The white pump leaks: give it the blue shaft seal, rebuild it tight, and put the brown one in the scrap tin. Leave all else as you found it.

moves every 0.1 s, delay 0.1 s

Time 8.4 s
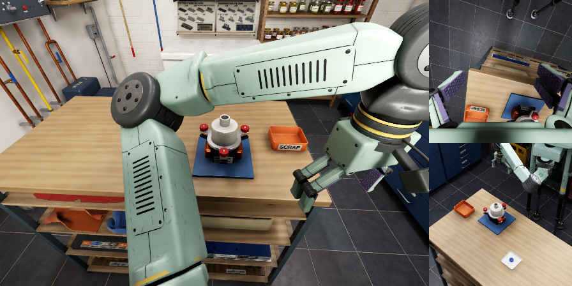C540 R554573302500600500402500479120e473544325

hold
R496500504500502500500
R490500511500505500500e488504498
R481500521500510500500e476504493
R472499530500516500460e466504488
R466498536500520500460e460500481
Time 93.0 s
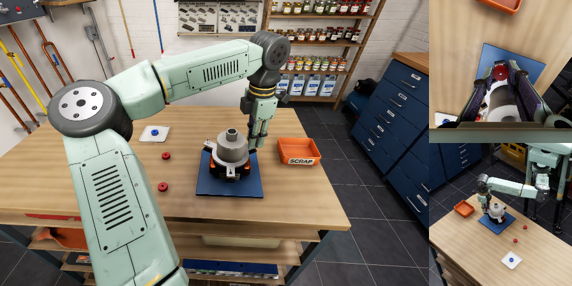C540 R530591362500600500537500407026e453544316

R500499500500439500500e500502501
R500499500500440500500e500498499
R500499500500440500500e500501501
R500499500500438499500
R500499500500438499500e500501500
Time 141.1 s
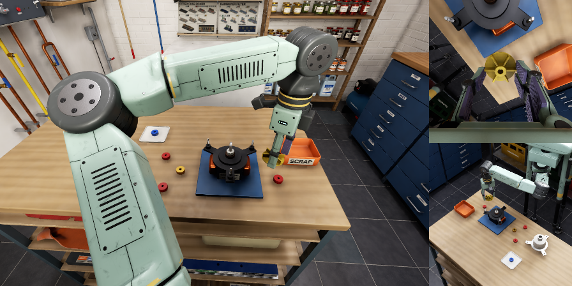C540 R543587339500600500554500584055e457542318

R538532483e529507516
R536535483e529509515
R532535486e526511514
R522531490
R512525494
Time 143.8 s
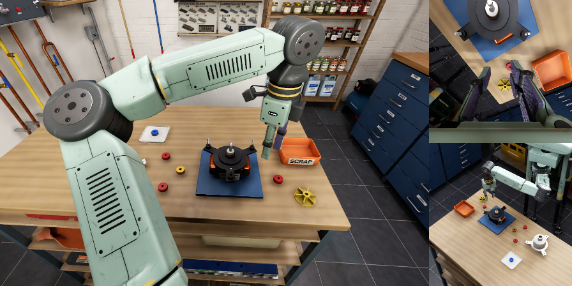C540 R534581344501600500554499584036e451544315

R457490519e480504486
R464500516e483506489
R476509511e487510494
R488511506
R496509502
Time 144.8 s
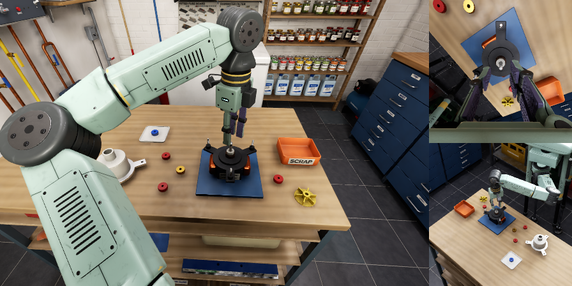C540 R512580353500600500554500584036e440548308

R500525500
R500526500500501500500e495506498
R500520500500501500500e496498495
R500512500500500500474e497495495
R500506500500499500500e499496497
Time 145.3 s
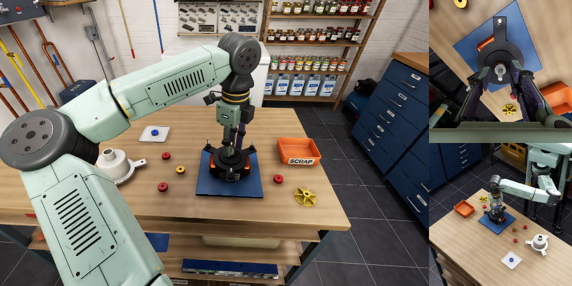C540 R513591353500600500556500583036e438551308

R500502500500498500500
hold
hold
hold
hold
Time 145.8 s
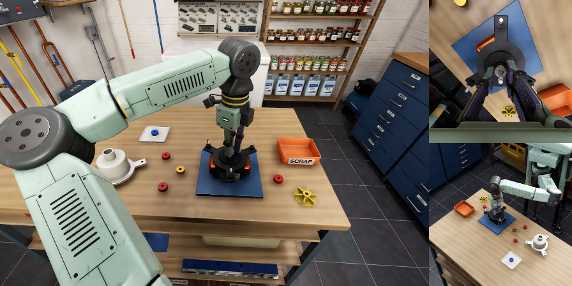C540 R513592353500600500554500584020e438550307

hold
hold
R500492501
R500483501
R500476500
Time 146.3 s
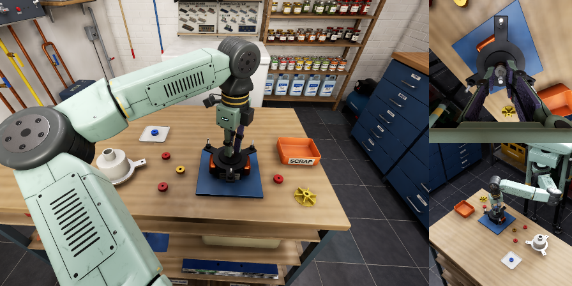C540 R513591353500600500554500584019e438549307

R498471501
R491471505
R481473512
R469484519
R460497524
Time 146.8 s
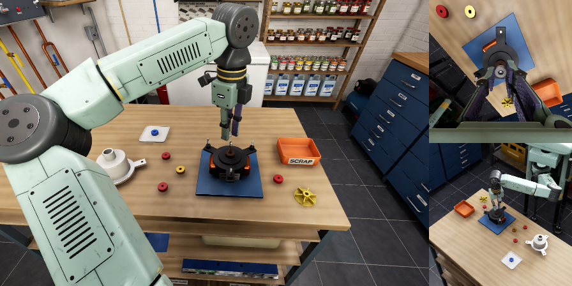C540 R509577356500600500554500584019e439543305

R457509526
R458518525
R461526523
R466531521e488514494
R471537518e490509493
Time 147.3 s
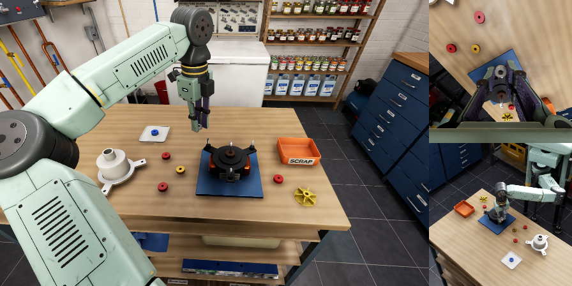C540 R487582369500600499554500584019e433549302

R475542515
R482545511
R488547507
R495538503
R498527501
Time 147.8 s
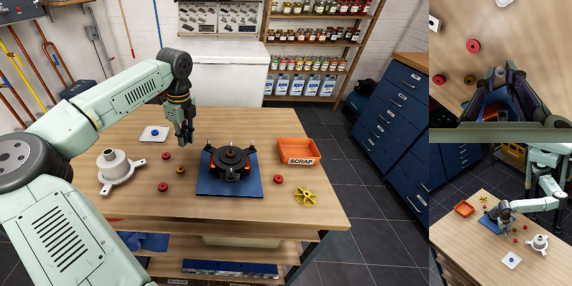C540 R475605376500600499554500584019e428558300

R499518500
R500510500500500500517
R500504500
hold
hold
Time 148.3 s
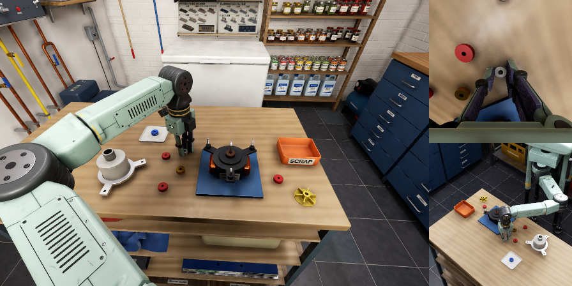C540 R475614376500600500554500584025e427562300

hold
hold
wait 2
R501492500
R501480500
R503464498
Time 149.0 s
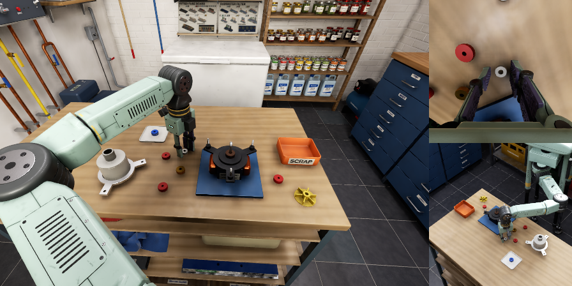C540 R475613376500600500554500584037e427561300

R506453496500500500506
R512449493
R518449490
R526455485500500500500
R532461481e512480502
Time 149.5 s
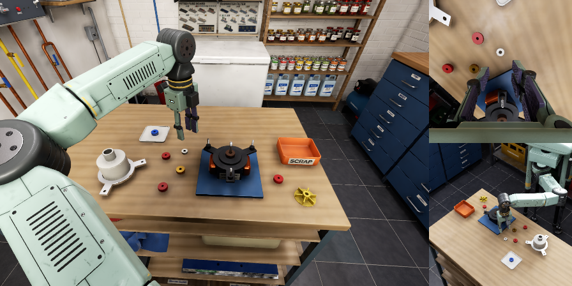C540 R480589373500600500554500584042e432549300

R538468477e512483503
R543476474
R544487473
R545497473
R537508478
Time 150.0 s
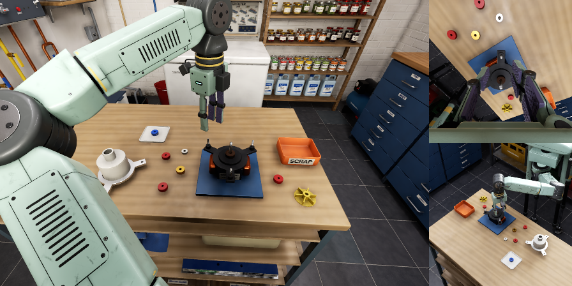C540 R500574361500600501554500584043e438539301

R528516484
R515515492
R505510497
R500505500
hold
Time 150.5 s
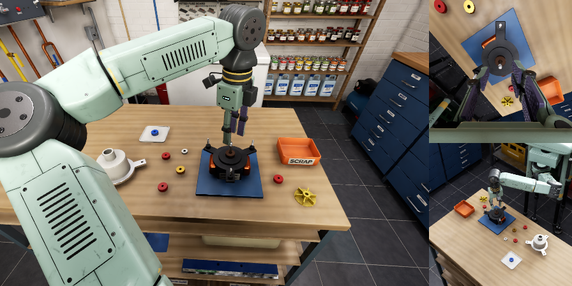C540 R513579353500600500554500584043e441539303

hold
hold
R500507500
R500514500
R499522500500501500500
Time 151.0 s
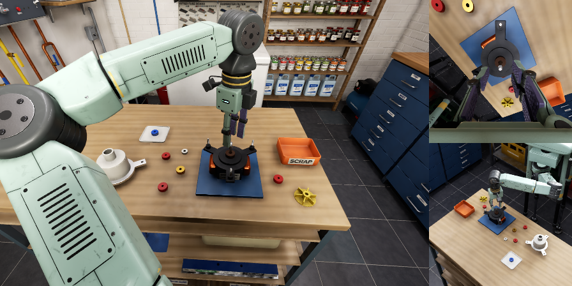C540 R513582353500600500554500584043e440539303

R499526500500502500500
R500525500e495514504
R501521500
R500514500
R499509500500500500473
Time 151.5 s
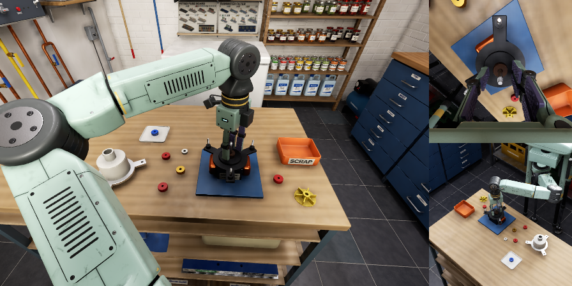C540 R513594353500600500556500583043e438545305

R500504500500499500500
R500501500500498500500
hold
hold
hold
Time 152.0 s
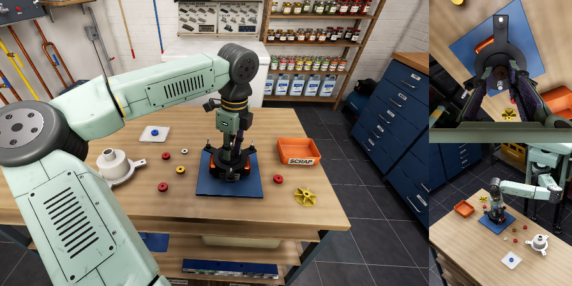C540 R512595353500600500554500584026e438546305

hold
hold
hold
R500492500
R500482500
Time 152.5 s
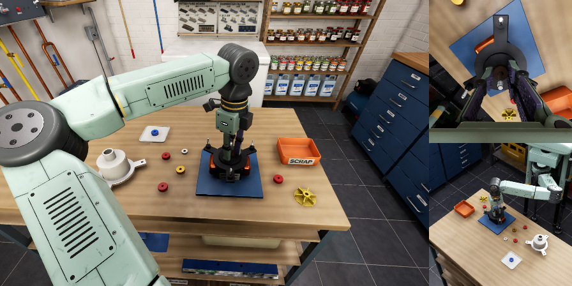C540 R512595353500600500554500584025e438546305

R501474500
R500472500
R498471502
R494471507
R483479518
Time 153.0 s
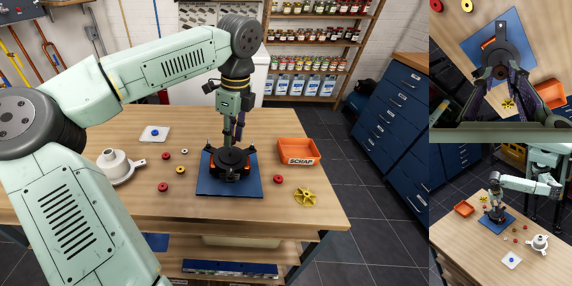C540 R512581354500600500554500584025e440540303

R474492528
R467504535e496512504
R466513537
R466519537
R468522536
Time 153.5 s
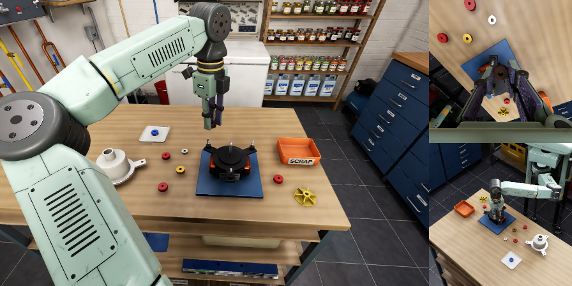C540 R497580370500600499554501584025e440543305

R468526535
R470528533
R470532532
R472535530
R476538527
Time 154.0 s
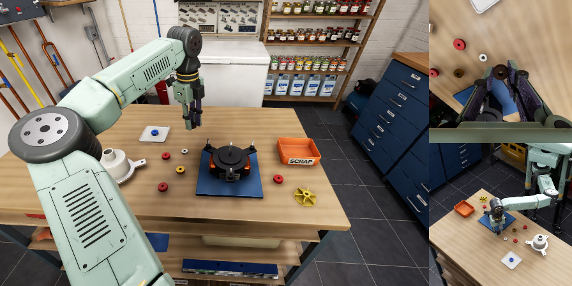C540 R480594388500600499554501584025e440551310

R480539522
R487536514
R494529507
R499518503501500500500
R500510501501500500517
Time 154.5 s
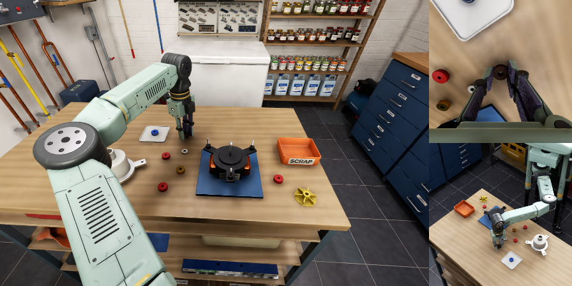C540 R473612396500600499554501584025e440561313

R500505500
hold
hold
hold
hold
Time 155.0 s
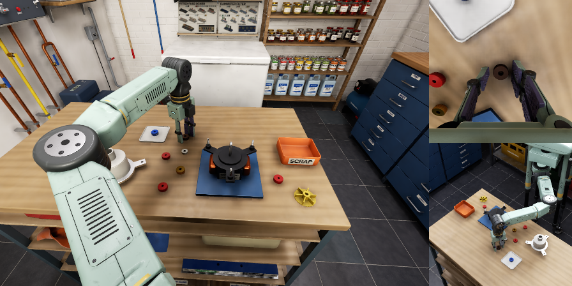C540 R473614396500600500554500584042e439562313

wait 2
R500492500
R498483500
R489473502
R478469504
R465472506
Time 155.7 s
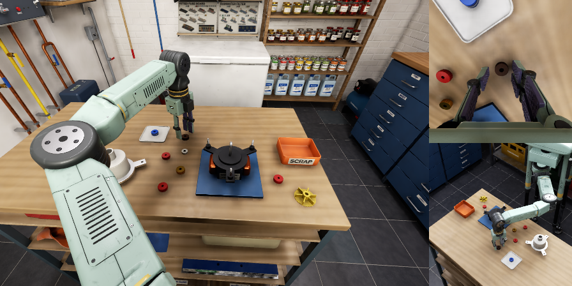C540 R471607396500600500554500584043e440559312

R457480507
R452490508
R454497508
R464507506
R477514504
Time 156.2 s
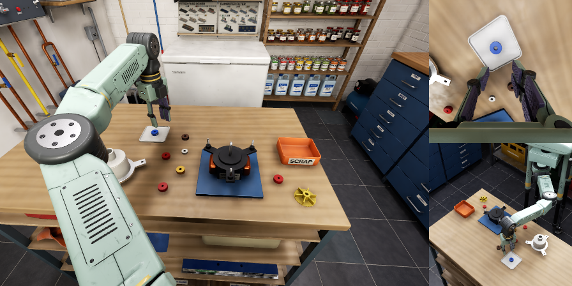C540 R449598400501600500554500584043e440556312

R488513502
R496508501
R500504500
hold
hold
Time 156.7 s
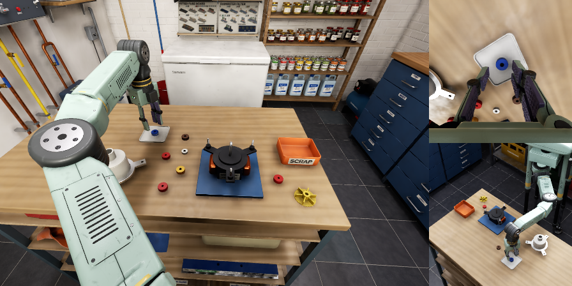C540 R442603401500600500554500584043e439558312

hold
R501506502
R501513503500501500500
R500518503500502500500
R500519501
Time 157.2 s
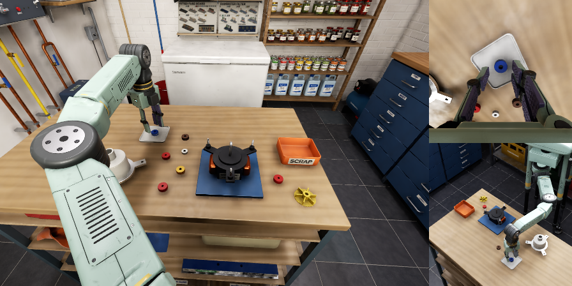C540 R442607402500600500555500584043e439560312

R500515500
R500509500500500500473
R500504500500499500500
R500502500500498500500
hold
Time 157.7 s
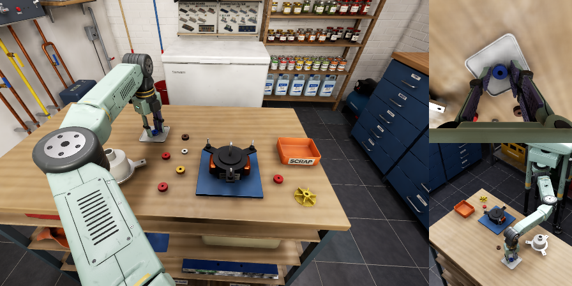C540 R443612402500600500555500584032e438563312

hold
hold
hold
hold
hold
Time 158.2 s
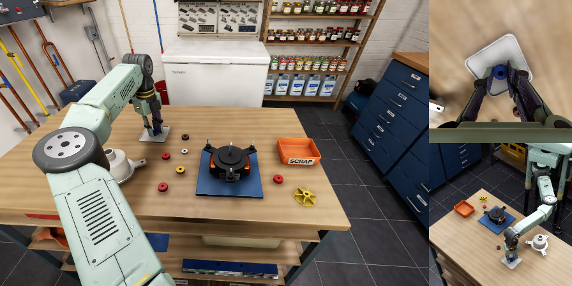C540 R443613402500600500554500584025e438563312

R502491498
R507481495
R518473488
R529469480
R537469474e491486486
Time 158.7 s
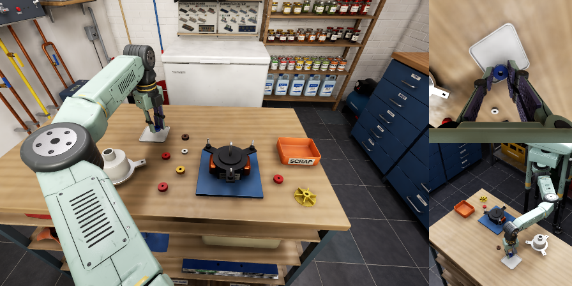C540 R448604398500600501554500584025e437559311

R540471472
R542474471
R543476470
R544477470
R544478470
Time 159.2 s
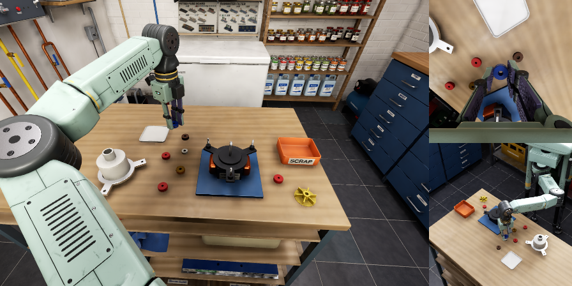C540 R469590383499600501554500584025e434551303

R544480470
R544480469
R545482469
R545484469
R547486469
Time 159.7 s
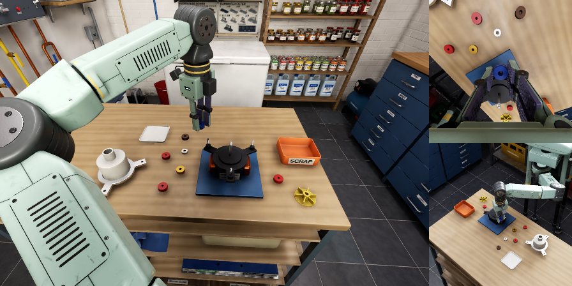C540 R493579367499600501554500584025e436543301

R544490470
R539499474
R529507481e505500506
R516510489
R505508496
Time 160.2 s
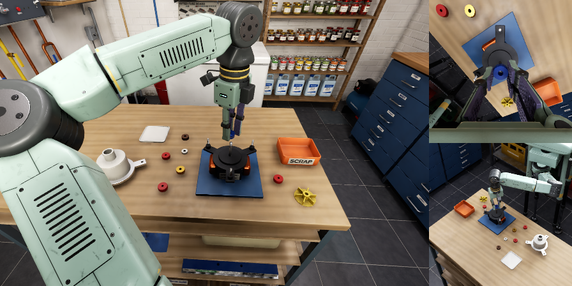C540 R512578354500600500554500584025e441537302

R500505500
hold
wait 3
R500501499
R500503499
R500505499
